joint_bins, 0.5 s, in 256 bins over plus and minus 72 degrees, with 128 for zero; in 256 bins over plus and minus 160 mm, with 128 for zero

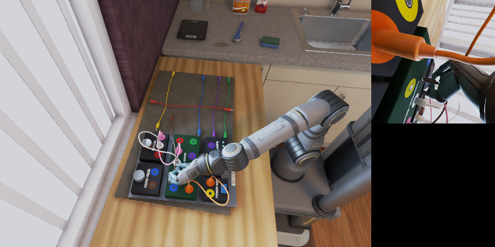R joints -18 2 15 104 -62 24 8, 536 204 964, 67 -42 -61, 57 82 6, 1, tips 12 28 90, 16 47 91, 6 38 53. Torso joints 356. Base. Camera 448 507 1623, 9 -61 -79, -99 -14 -1

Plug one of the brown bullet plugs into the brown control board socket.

128 128 128 127 131 129 125 0 126 128 128 129 128 127 128 128 128 128 128 128 128
